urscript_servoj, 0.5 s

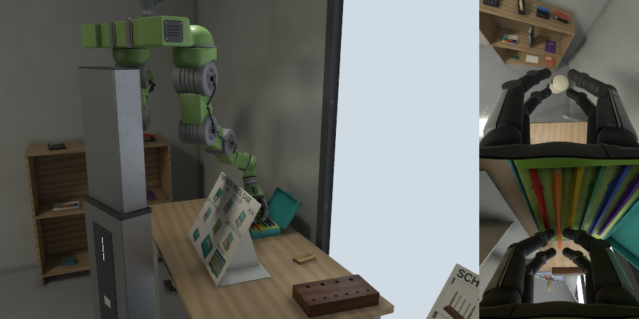R joints -24 5 50 14 18 -114 89, 432 -134 823, -22 -47 -86, 91 -42 0, 10, tips 18 -13 147, 18 13 147, -18 13 147, -18 -13 146. L joints 55 -1 72 83 128 136 -121, 379 622 1321, 42 61 -67, 90 -35 25, 25, tips 18 21 147, 18 -20 147, -18 -20 147, -18 20 147. Torso joints 833. Base. Camera -743 -1280 1489, 66 71 -24, 73 -68 0
servoj([-0.4190, 0.0832, 0.8756, 0.2384, 0.3060, -1.9815, 1.5603]) # right
rq_move(235) # right
set_thumb([0.018, -0.013, 0.147]) # right
set_index([0.018, 0.013, 0.147]) # right
set_middle([-0.018, 0.013, 0.147]) # right
set_ring([-0.018, -0.013, 0.146]) # right
servoj([0.9527, -0.0179, 1.2637, 1.4553, 2.2364, 2.3776, -2.1191]) # left
rq_move(204) # left
set_thumb([0.018, 0.021, 0.147]) # left
set_index([0.018, -0.020, 0.147]) # left
set_middle([-0.018, -0.020, 0.147]) # left
set_ring([-0.018, 0.020, 0.147]) # left
set_torso([0.833])
set_base([0.000, 0.000, 0.0000])

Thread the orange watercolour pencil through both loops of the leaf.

servoj([-0.3205, -0.2038, 1.0920, 0.3652, 0.2784, -1.9869, 1.4600]) # right
rq_move(255) # right
set_thumb([0.018, -0.004, 0.147]) # right
set_index([0.018, 0.004, 0.147]) # right
set_middle([-0.018, 0.004, 0.147]) # right
set_ring([-0.018, -0.004, 0.147]) # right
set_index([0.018, -0.021, 0.147]) # left
set_middle([-0.018, -0.021, 0.147]) # left
set_ring([-0.018, 0.021, 0.147]) # left
set_base([0.000, 0.000, -0.0002])
